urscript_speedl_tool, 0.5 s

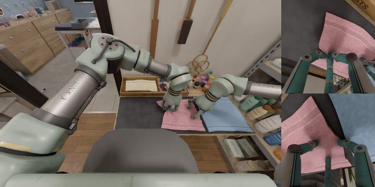R 329 517 295, -15 99 0, 50 7 -86, 56, tips 0 -36 147, 31 18 146, -31 18 147. L 166 479 300, 4 100 1, 49 -3 87, 2, tips 0 10 143, 7 -6 142, -7 2 140. Base. Head 0 49. Camera 540, 0 75 66, 100 0 0

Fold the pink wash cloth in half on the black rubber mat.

speedl(in_tool([0.000, 0.000, 0.000, 0.00, 0.00, 0.00]), a=5) # right
rq_move(154) # right
set_thumb([0.000, 0.000, 0.000]) # right
set_index([0.000, 0.000, 0.000]) # right
set_middle([0.000, 0.000, 0.000]) # right
speedl(in_tool([-0.003, 0.001, -0.010, 0.00, 0.00, 0.00]), a=5) # left
rq_move(223) # left
set_thumb([0.000, 0.000, 0.000]) # left
set_index([0.000, 0.000, 0.000]) # left
set_middle([0.000, 0.000, 0.000]) # left
set_base([0.000, 0.000, 0.000])
set_head([0.00, 0.00])
